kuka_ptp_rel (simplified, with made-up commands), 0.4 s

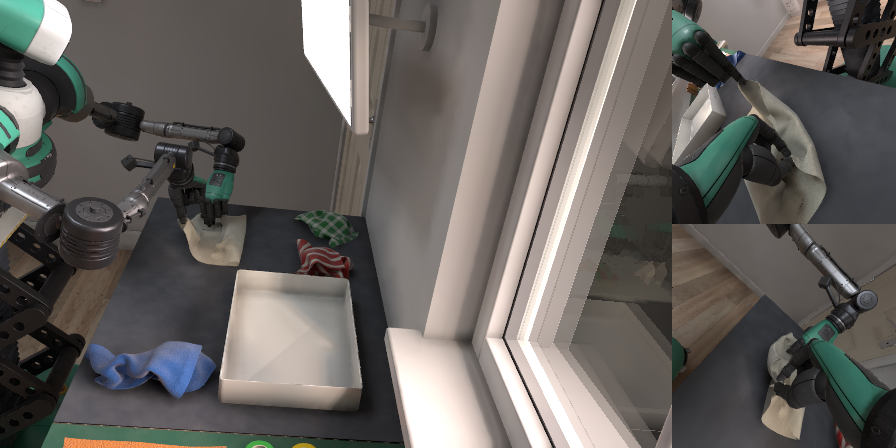R joints 86 29 -82 112 78 -58 -9, 417 86 94, 10 1 -99, 4 100 1, 0, tips 15 39 124, 17 53 125, 7 45 64, -11 43 57, -22 41 52. L joints 47 53 -38 96 95 -88 -81, 469 229 14, 7 3 -100, 31 95 5, 0, tips 16 -40 122, 17 -54 123, 6 -45 63, -10 -42 57, -22 -41 51. Torso joints 186. Base. Camera 620 -1323 808, 10 89 -44, 99 -5 13

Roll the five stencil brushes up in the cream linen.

R: PTP_REL {A1 0.06, A2 -0.14, A3 0.13, A4 -0.49, A5 0.32, A6 -0.07, A7 -0.43}
L: PTP_REL {A1 0.01, A2 0.36, A3 0.57, A4 0.17, A5 0.79, A6 -0.22, A7 0.47}
L: SET_ring({ring_x 0.4, ring_y -1.7, ring_z -0.9})
